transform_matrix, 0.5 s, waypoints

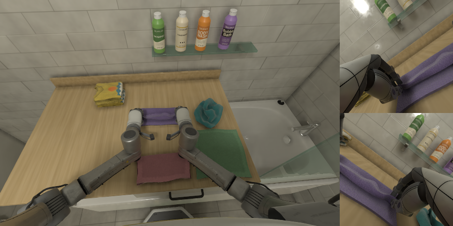R 656 -97 888, 53 0 -85, 85 0 53, 2, tips 18 46 132, 25 64 135, 7 64 135, -11 60 131. L 663 114 888, 53 0 -85, -85 0 -53, 1, tips 18 -45 132, 25 -63 136, 7 -62 135, -11 -57 131. Base. Head -5 52. Camera 161 -6 1588, 60 -5 -80, -8 -100 0
right matrix: -0.002 0.848 0.529 0.656 1.000 0.000 0.004 -0.097 0.003 0.529 -0.848 0.888; gripper: 0.002; thumb: 0.018 0.046 0.132; index: 0.025 0.064 0.135; middle: 0.007 0.064 0.135; ring: -0.011 0.060 0.131
left matrix: 0.003 -0.848 0.529 0.663 -1.000 -0.005 -0.002 0.114 0.004 -0.529 -0.848 0.888; gripper: 0.001; thumb: 0.018 -0.045 0.132; index: 0.025 -0.063 0.136; middle: 0.007 -0.062 0.135; ring: -0.011 -0.057 0.131
base: 0.000 0.000 0.000
head: -0.085 0.908

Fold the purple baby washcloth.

right matrix: 0.002 0.922 0.388 0.659 1.000 -0.004 0.005 -0.097 0.006 0.388 -0.922 0.892; gripper: 0.012; thumb: 0.016 0.035 0.134; index: 0.025 0.067 0.135; middle: 0.006 0.067 0.135; ring: -0.011 0.067 0.131
left matrix: -0.003 -0.922 0.388 0.667 -1.000 0.001 -0.003 0.114 0.002 -0.388 -0.922 0.891; gripper: 0.016; thumb: 0.016 -0.035 0.135; index: 0.025 -0.066 0.135; middle: 0.006 -0.067 0.135; ring: -0.011 -0.066 0.131
